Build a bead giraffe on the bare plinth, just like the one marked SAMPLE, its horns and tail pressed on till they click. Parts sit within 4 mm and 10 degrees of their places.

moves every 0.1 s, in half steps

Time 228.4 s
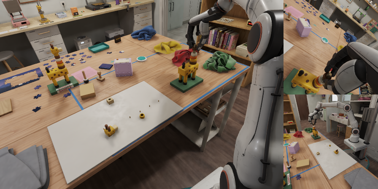C539 R565589459498600503443497582018t521544677i534584678m508582678r485560580l469559572e568532332

R500528498
R500510498502500500500
hold
hold
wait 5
Rt500515496i498491497r500501499
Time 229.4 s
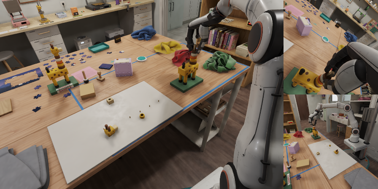C539 R565592459498600503443496582018t521544677i534584678m508582678r485560580l469559572e568532331

hold
hold
Rt501508498i499495498m500497498
Rt501500500i501500500m500499500r500499500
Rt501499500i500501500m500501500
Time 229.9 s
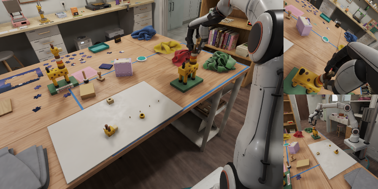C539 R565592459498600503443496582020t521542677i535585678m508583678r486560579l469559572e568532331

Rt500499500i500502500m500502500
Rt500499500i499502500m500502500
Rt500498500i500503500m500503500r500501500
Rt500494500i500508500m500509500r500500504l501498504
Rt500496500i500506500m500509500r500499505l500498504
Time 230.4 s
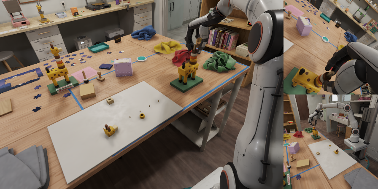C539 R565592459498600503443496582032t521538677i534592678m508590678r486560582l469558575e568532331

Rt500499500r500498510l501497508
Rt500502500r500498507l500499505
R500488496r500500505l500500504
R500472496r500500503l500500502
R491454487500496500500r500500503l501499504
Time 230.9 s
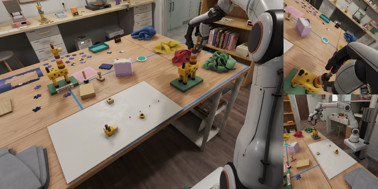C539 R565588458498600503443496582033t521539677i534594678m508594678r486558592l469556582e568532331

R474444472500492500500l501500502
R454460454500488500500l501500502
R439500439500486500500r500500501
R429532432498482500500
R429542430498482500500
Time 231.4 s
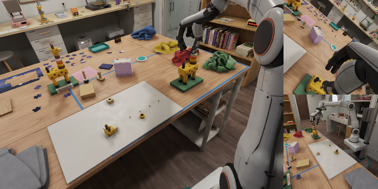C539 R550587444498600503433496574033t521539677i534594678m508594678r486558594l470556585e564527320

R429544430498482500500
R431544432500482500500
R431544432500482502500
R431546432498482502500
R431546432498482502500
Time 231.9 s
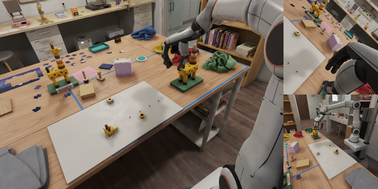C539 R531599426498600503421496562033t521539677i534594678m508594678r486558594l470556585e561523306

R431544432498482500500
R433544432498482500500
R431544432498482502500
R433544432498482502500
R431544432500482502500
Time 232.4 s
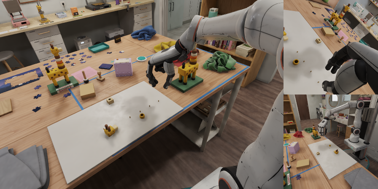C539 R513612407498600502412497547033t521539677i534594678m508594678r486558594l470556585e560522296

R433546432500482502500
R433546432498484502500
R435542437498484502500
R437540439500484502500
R450538450500486502500
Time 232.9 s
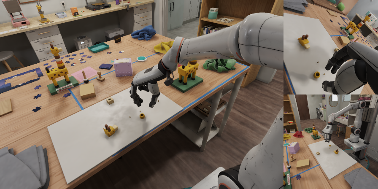C539 R495624389498600502406497533033t521539677i534594678m508594678r486558594l470556585e561522291

R470534470500492502500
R487526485
hold
R500500500
hold
hold
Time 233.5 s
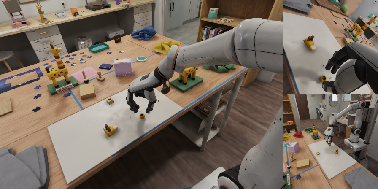C539 R492628386497600502405497531033t521539677i534594678m508594678r486558594l470556585e560522292

hold
hold
R502500500500498500500
hold
R502500500
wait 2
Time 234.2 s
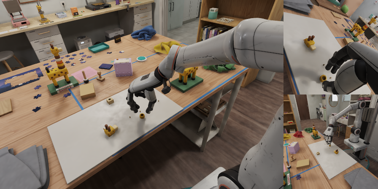C539 R492628386497600502405497530033t521539677i534594678m508594678r486558594l470556585e560522293

R496516502
R494534504498502500500
R496542504
R500538502
R502522500
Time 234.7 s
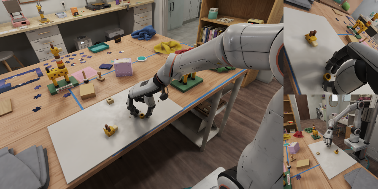C539 R491637387497600500405497531033t521539677i534594678m508594678r486558594l470556585e558522298

hold
R500502498
hold
Rt500504500i500496500m501497500
Rt500506500i500494500m501495500
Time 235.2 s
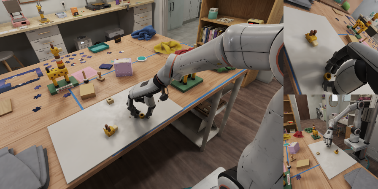C539 R491637387497600501405497531031t521540677i534591678m509592678r486558594l470556585e558522298

Rt500507500i500494500m500495500
Rt500508500i500494500m500494500
Rt500507499i500494500m500494500
Rt500508499i500494500m500494500
Rt501503499i500498500m500494500
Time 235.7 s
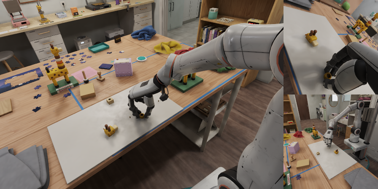C539 R491637387497600501405497531017t521545678i534584679m509584678r486558594l470556585e558522298

Rt501506498i499497499m500498499
Rt501512497i498494498m500497498r500500497l500500497
Rt502518495i498492497m499495497r500500496l501500496
R500500500t502519495i498491497m499494497r500500496
R500490500m499493497r500500496l501501496
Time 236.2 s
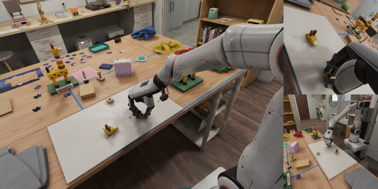C539 R491637387497600500405497531015t521547677i534584679m508583678r486557590l470556581e558522298

R504476502i499490497r500500496
R517456513500502502500r500500496l501501497
R532444529500506502500r499501496l500501497
R548442546500510500500
R563446559500512500500i497489496r500501496l500501497
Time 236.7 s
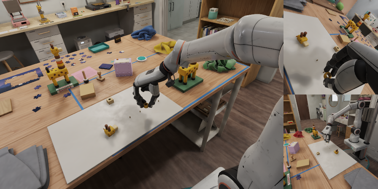C539 R499625395496600501407496536014t521548677i535584679m508582678r486558584l470558576e560522295

R571448568500514500500
R571448568500514498500r500501497l500501497
R571450566500514498500
R573448566500514498500m501495498r499502498
R571450566500514498500
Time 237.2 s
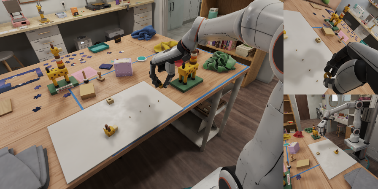C539 R516612411496600501412496547014t520548677i535584679m508582677r486559580l469559573e560523300

R571448568500516498500
R569450566500514498500
R569448566502514498500
R569450564502514498500
R571448564500514498500
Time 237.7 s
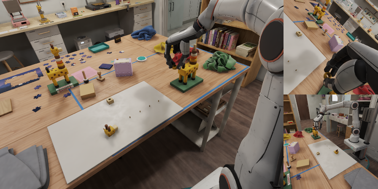C539 R537597432496600502420496559014t521548677i535584679m509582678r486560580l469559572e561524311

R571448566500514498500
R569448566502514500500t502515496i497490497m500495498r500501499
R569450564502514500500t502517495i497489497
R569450564502514498500i497489496
R567450564502514498500
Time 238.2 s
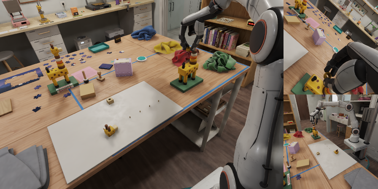C539 R556583450497600502428496569014t521548677i534584679m509583678r486561579l469559572e566529327

R560456557502514498500
R545474542502510498500
R528492526502506500500
R511500511
hold
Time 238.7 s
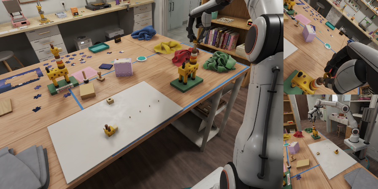C539 R565579459496600503433496574014t521548677i534584679m509583678r486561579l469559572e570535337

hold
hold
R500498498500500498500
R500502496
R502512494
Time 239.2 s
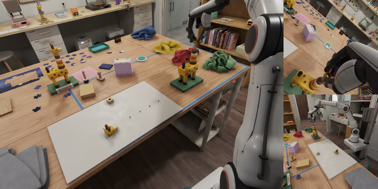C539 R565579459498600503433496574014t521548677i534584679m509583678r486561579l469559572e570535337

R502522494498500500500
R502528496
R500530500
R500530498
R500522498
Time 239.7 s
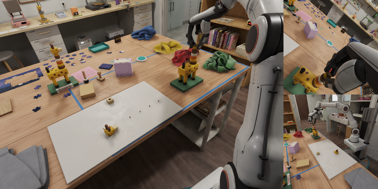C539 R565587459498600502433497574014t521548677i534584679m509583678r486561579l469559572e570534336

R500510498
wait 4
R498498496
hold
hold
hold
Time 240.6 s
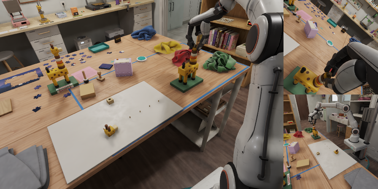C539 R565588458498600502433497574014t521548677i534584679m509583678r486561579l469559572e570534335

Rt500508498i499494498m500497499
Rt501500500i500499500m500499500
Rt500499500i500501500m500501500
Rt500499500i499502500m500502500
Rt500499500i499502500m500503500
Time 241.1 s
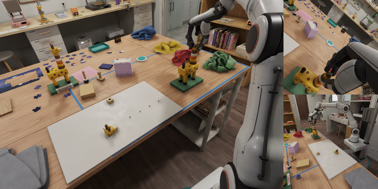C539 R565588458498600502433497574019t521545677i534586679m509584678r486561579l469559572e570534335

Rt500498500i500503500m500503500
Rt500492499i500508499m500508500r500498505l501498504
Rt500488499i500512499m500513500l500498504
Rt500488500i499513500m500514500r500498510l501497505
Rt500493500l501498507
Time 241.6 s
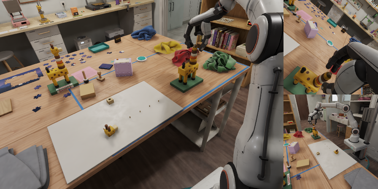C539 R565588458498600502433497574047t521532677i534601678m509600678r486558588l469556578e570534335

Ri500503500r500499506
Rr500500503l500500505
Rr500500503
Rr500500502
R494492494
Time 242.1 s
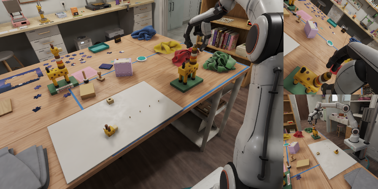C539 R565588458498600502433497574050t521531677i534602678m509602678r486558593l469555584e570534335

R487484487
R468488471
R446506454
R429520438500498500500
R423524434
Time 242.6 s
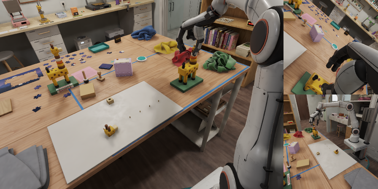C539 R552590447498600502432497574050t521531677i534602678m509602678r486557593l469555584e565529325

R421524431500498500500
R421524433500496500500
R419524431
R421524433500498502500
R421526431500498502500
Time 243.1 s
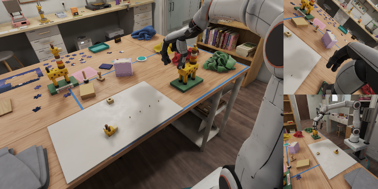C539 R530597429498600503431496572050t521531677i534602678m509602678r486557593l469555584e560523306

R419526431
R421524433500496500500
R421524433
R421526433498496502500
R421526433
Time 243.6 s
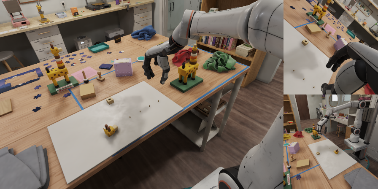C539 R508605410498600503429497570050t521531677i534602678m509602678r486557593l469555584e560522291

R419528431
R421524433500498502500
R421524433500496502500
R421526433500496502500
R419526431
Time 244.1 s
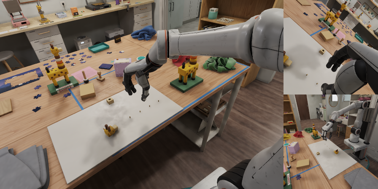C539 R487612392498600503428497569050t521531677i534602678m509602678r486557593l469555584e565523284

R423526434500498502500
R421526433500496502500
R419526433
R421526433498498504500
R427524438498498504500
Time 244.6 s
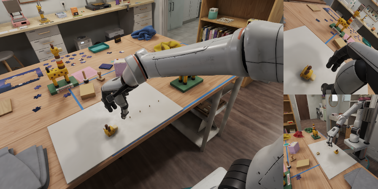C539 R465620374498600503427496568050t521531677i534602678m509602678r486557593l469555584e566523286

R440526447
R461528467500498502500
R481520484
hold
R502500500
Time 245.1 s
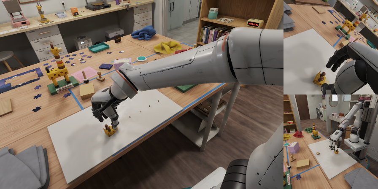C539 R458625367497600503426496567050t521531677i534602678m509602678r486557593l469555584e564522290

hold
hold
hold
hold
R504498502
hold
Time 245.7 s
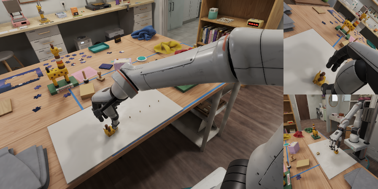C539 R458625367497600503426496567050t521531677i534602678m509602678r486557593l469555584e564522289

hold
hold
R502514502
R502530504498498500500
R502544502
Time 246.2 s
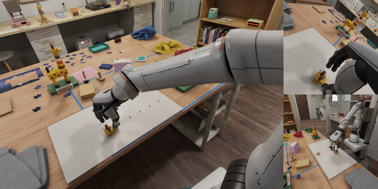C539 R458628368497600502425496567050t521531677i534602678m509602678r486557593l469555584e563522291

R502550500
R504546500
R502530500
R502514498
hold
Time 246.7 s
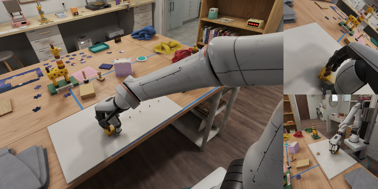C539 R458637368497600502425497566050t521531676i534602678m509602678r486557593l469555584e559522294

hold
Rt501505500i500495500m500495500
hold
Ri500495500m500495500
Rt501505500i500495500m500495500
Rt501505500i500495500m500495500
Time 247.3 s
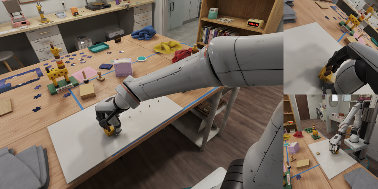C539 R458637368498600501425497566041t521533677i534595678m509596678r486557593l469555584e559522294

Rt501505500i500494500m500495500
Rt500506500i500494500m500495500
Rt500507500i500494500m500495500
R502504502t500507500i500494500m500495500
Rt500508499i500497500m500495500
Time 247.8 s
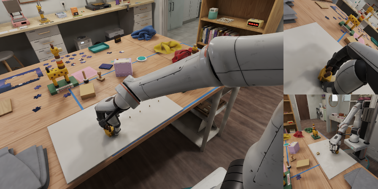C539 R458637368498600501425497566030t521536677i534587678m509588678r486557593l469555584e559522294

Rt500503499i499500499m500495500
Ri499500499m500495500
Rt501509498i499495499m500498499
Rt501519496i499490498m500495497r500500497l501501497
Rt502527493i498488496m499492495r500500496l501501496
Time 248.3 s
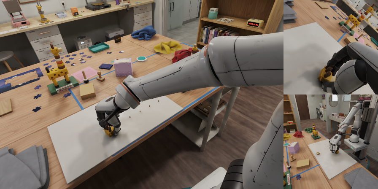C539 R458637368498600501425497566026t521538677i534586678m509584678r486558593l470556583e559522294

Rt502528492i498488496m499490495r500500496
R502498502r500500496l501501496
R504486502t503526493i498487496r500500496
R517472513r500501496l501501497
R537462533502502500500r500501496l500501497
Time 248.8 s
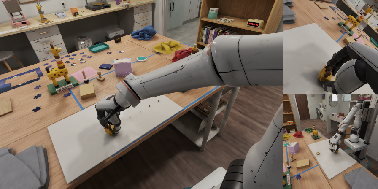C539 R460635369497600502425497566024t520539677i534586678m509584678r486558586l470557577e560522292

R560458549500504500500
R572454558500504500500r499501496l500501497
R577452564500504500500
R581452567500504498500r499501497l500501498
R579454565500504498500
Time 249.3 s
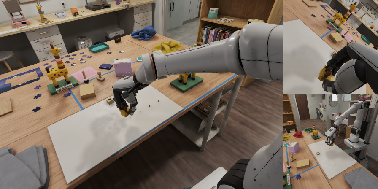C539 R478623385496600502428496569024t520539677i534586678m509584678r486559581l469559573e564523286

R579452565500504498500r500502498
R579452567500504498500
R579452567500504496500
R579454567500504496500
R581452567502504498500
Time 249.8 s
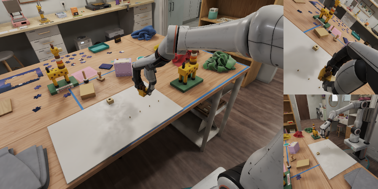C539 R499610403497600502430496571024t520539677i534586678m509584678r486561579l469559572e562522287

R579454565500504498500
R577454564500506498500
R579454565
R579454565500504498500
R577454564500504498500
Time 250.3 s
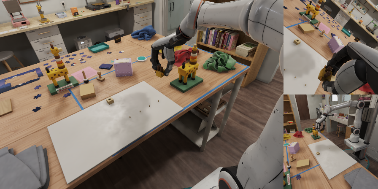C539 R520597421496600502433496574024t520539677i534586678m509584678r486561579l469559572e560522296

R577454564500504496500
R579454565500504498500
R579452565502506498500
R579452565
R577452562500504498500
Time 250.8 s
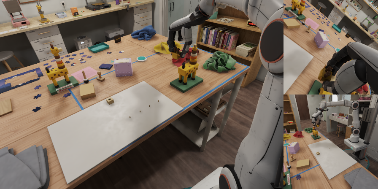C539 R540584439497600503435496576024t521539677i534586678m509584678r486561579l469559572e561524312

R577454564500504498500
R577454564502504500500
R573456560502504500500
R574456558500504498500
R558466549500504498500
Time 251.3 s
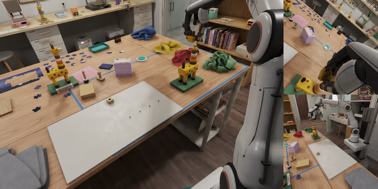C539 R559573455497600503438496578024t521539677i534586678m509584678r486561579l469559572e568533333

R541486533
R521498518502502500500
hold
hold
hold
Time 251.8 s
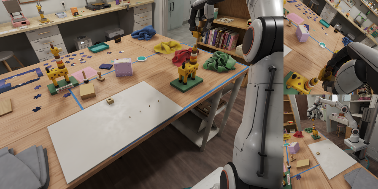C539 R567571462498600503439496579024t521539677i534586678m509584678r486561579l469559572e571537340

hold
hold
R496498496
hold
R498496496
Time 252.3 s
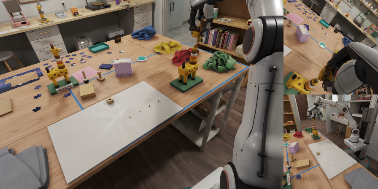C539 R567570461498600503439496579024t520539677i534586678m509584678r486561579l469559572e571536339

hold
hold
R500510496500502500500
R498524496500506500500
R498530498498506502500
R500530498498506502500
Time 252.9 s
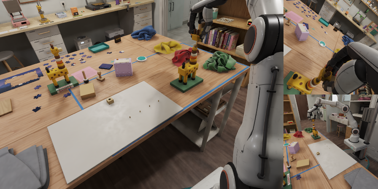C539 R566575461497600502442497581024t521539677i534586678m509584678r486561579l469559572e570535337

R500528498500506502500
R498526496500506500500
R500520496
R500512498
R500504498
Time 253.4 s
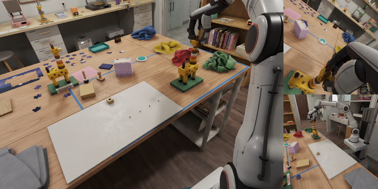C539 R566582461497600501445497583024t520539677i534586678m509584678r486561579l469559572e570534335

hold
hold
hold
R500506498
R500512498
R500510498
